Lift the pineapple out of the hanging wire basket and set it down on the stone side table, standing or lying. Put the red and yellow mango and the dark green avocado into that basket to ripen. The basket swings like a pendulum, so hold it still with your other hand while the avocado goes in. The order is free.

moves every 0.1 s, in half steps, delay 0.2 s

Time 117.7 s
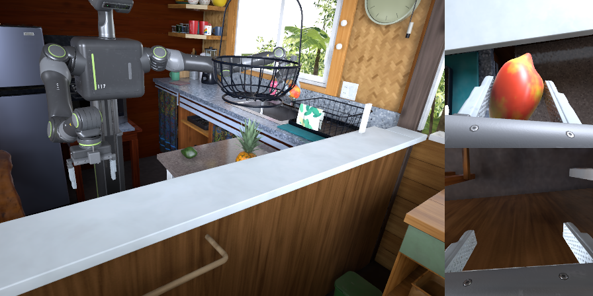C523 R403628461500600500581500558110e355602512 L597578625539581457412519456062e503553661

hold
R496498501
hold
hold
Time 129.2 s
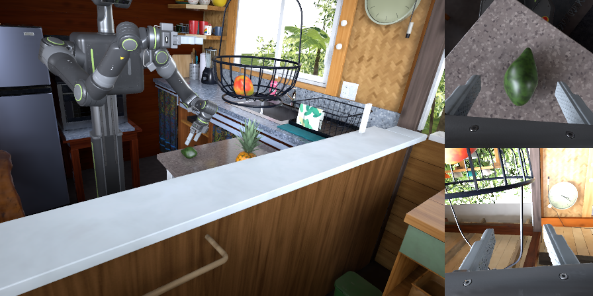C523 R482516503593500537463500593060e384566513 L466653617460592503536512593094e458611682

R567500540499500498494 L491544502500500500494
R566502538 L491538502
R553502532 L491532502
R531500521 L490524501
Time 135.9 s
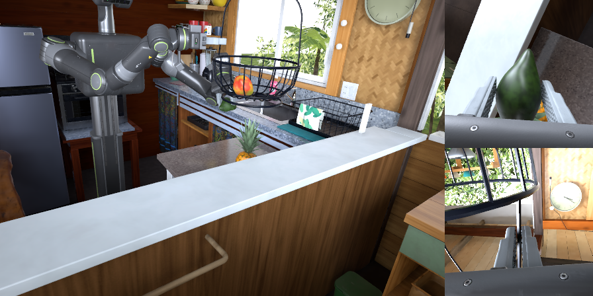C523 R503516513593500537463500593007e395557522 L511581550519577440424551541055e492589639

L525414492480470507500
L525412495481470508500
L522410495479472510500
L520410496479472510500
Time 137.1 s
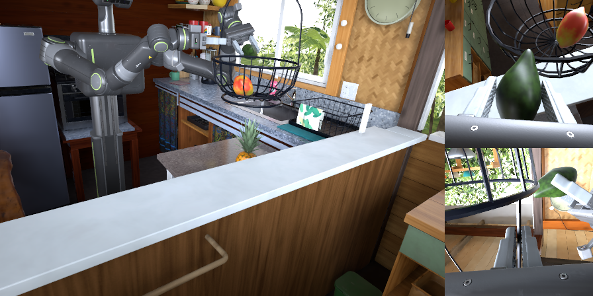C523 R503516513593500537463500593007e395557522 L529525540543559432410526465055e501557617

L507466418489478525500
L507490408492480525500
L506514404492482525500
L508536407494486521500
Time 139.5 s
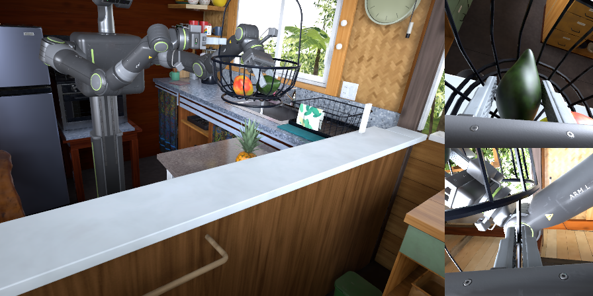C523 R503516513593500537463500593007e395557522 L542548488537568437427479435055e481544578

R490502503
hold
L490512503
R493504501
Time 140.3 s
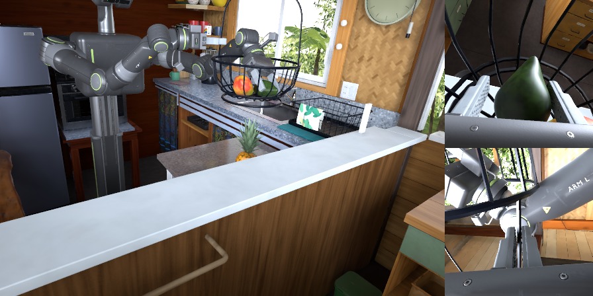C523 R503516513593500537463500593007e395557522 L542551487537568436427478435072e480545577

L488492507
L485488507
hold
L485488507
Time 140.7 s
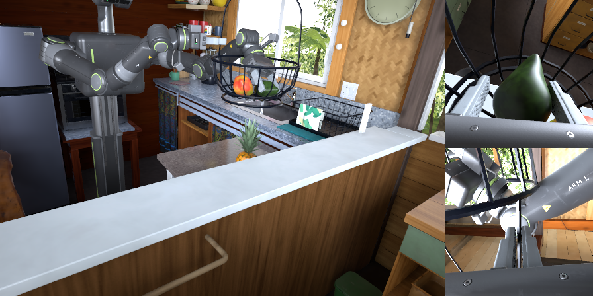C523 R503516513593500537463500593007e395557522 L543551487536569437428478435072e481545578

hold
hold
hold
L483476511
L482460515
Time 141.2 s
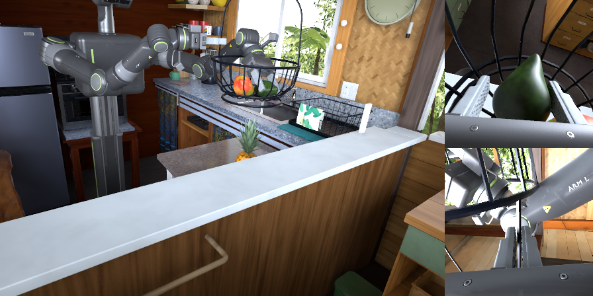C523 R503516513593500537463500593007e395557522 L542551487536569437428478435072e481545578

L479442518499500496500
L474430519
L473420527499500493500
L477416541498498491500
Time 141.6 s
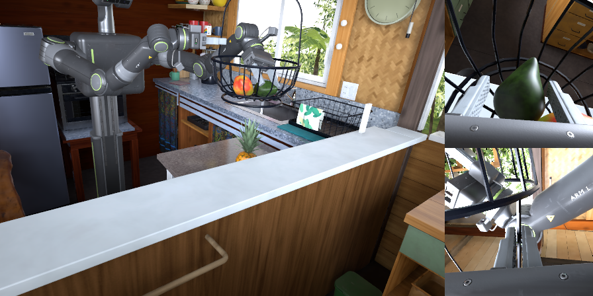C523 R503516513593500537463500593007e395557522 L541545489537568437428479434072e481543578

L479420556497498490500
L480428569497500490538
L475440579495502488500
L470450588496504485500
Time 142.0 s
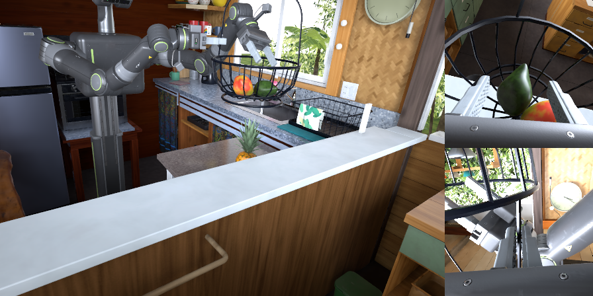C523 R503516513593500537463500593007e395557522 L538528497542565437427483434072e483541580

L466466594494506484500
L466476596492506484500
L469486599492508484500
R488500507499500498540 L471492600493510485500
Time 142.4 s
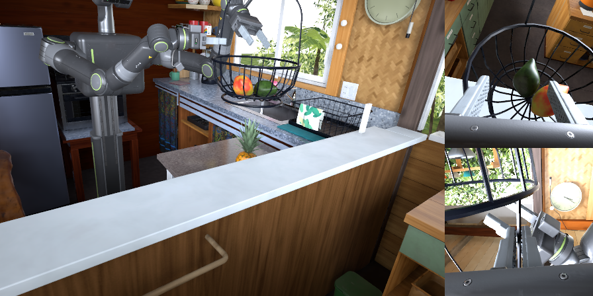C523 R503516513593500537463500593007e395557522 L532517515547557433424488436080e490547589

R488500507499500498540 L474498603493510485500
R488500507497498500540 L475500601493510485500
R488500507497498500540 L479500590494510487500
R491500505499500498536 L485502575495508488500
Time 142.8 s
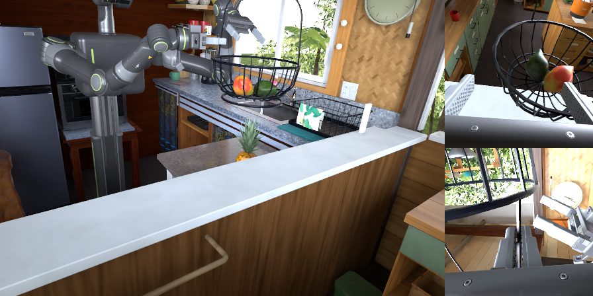C523 R503516513593500536464499593009e395557522 L527515537550547427419495442110e500554611

R494502502500500500500 L490502553496506493500
R494504502 L493502532497504497500
L493502514
R490502501 L494500505500502500500
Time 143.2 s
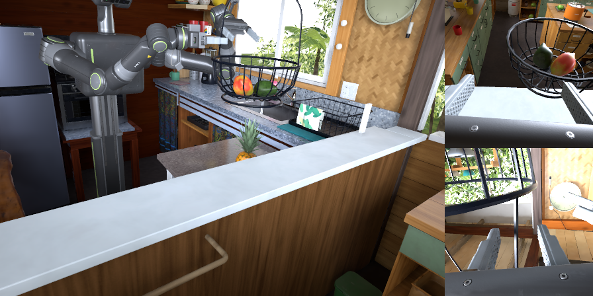C523 R502516514593500536464501593047e395557522 L523515553549539422416500446110e505553637

R477500498
R461500494
R440500485
R424498478500500500540
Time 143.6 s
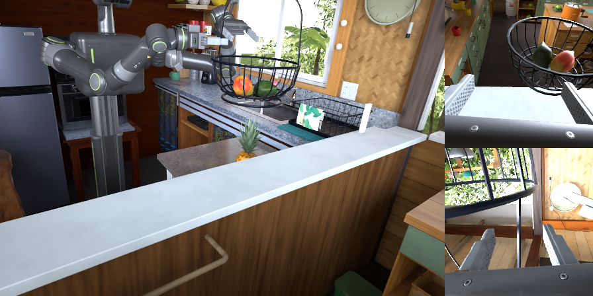C523 R501516513593500537463500593059e394558521 L523515555548539422415500448110e505552641

R413500471500500500540
R411500468500498500540
R415500470500498500540
R425500476500500500540 L497500503
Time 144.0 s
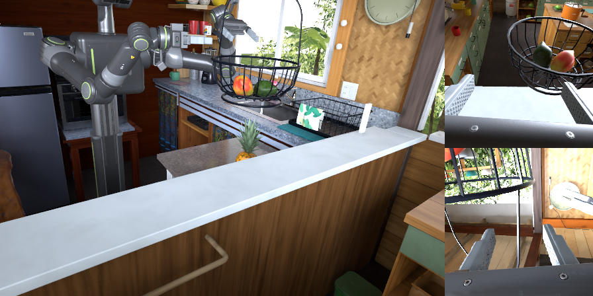C523 R487516507593500536464500593059e387566516 L523515555548539422415500448110e505551642

R446500485500500500534
R465500493
R482500497
hold
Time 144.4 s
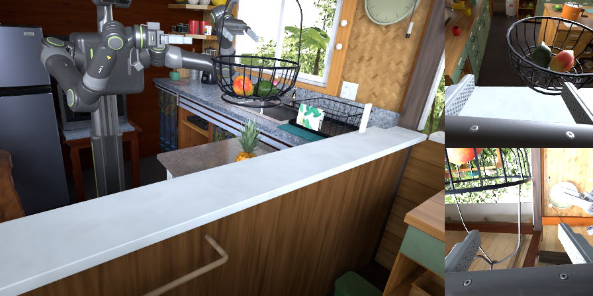C523 R472516501593500536464500593099e378571509 L523515555548539422415501448110e505552642

hold
R494500502
hold
hold
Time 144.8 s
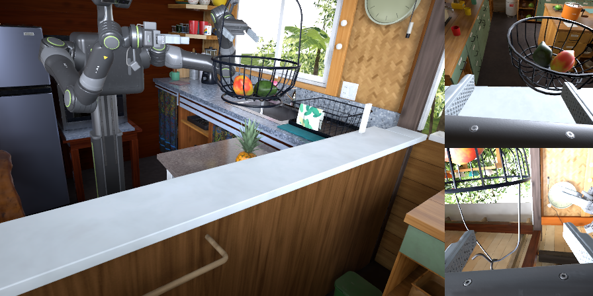C523 R470516500593500536464500593110e377571508 L523515555548539422415500448110e505552642

hold
hold
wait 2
L498500504
L498504504
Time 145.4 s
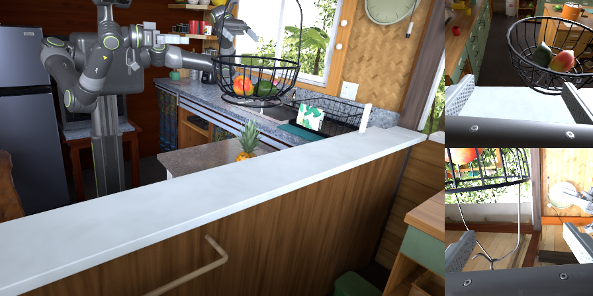C523 R470516500593500536464500593110e377571508 L523515555548539422415500448110e505552642

hold
L497500503
hold
hold
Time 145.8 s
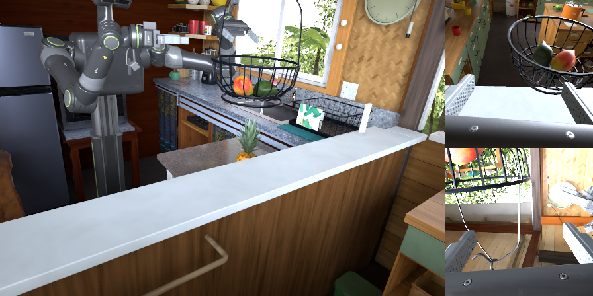C523 R470516500593500536464500593110e377571508 L523516555548539422415500448110e505552642

hold
hold
hold
hold
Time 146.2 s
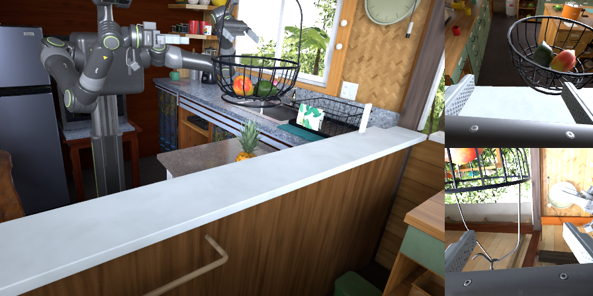C523 R470516500593500536464500593110e377571508 L523516555548539422415500448110e505552642

hold
hold
hold
hold
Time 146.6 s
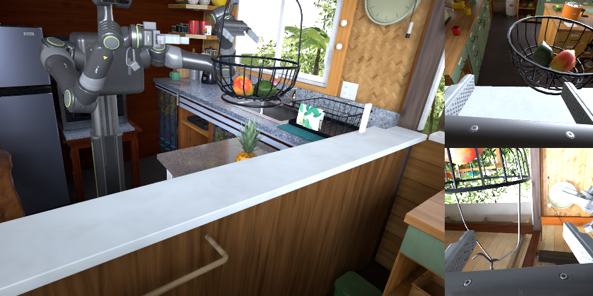C523 R470516500593500536464500593110e377571508 L523516555548539422415500448110e505552642

done
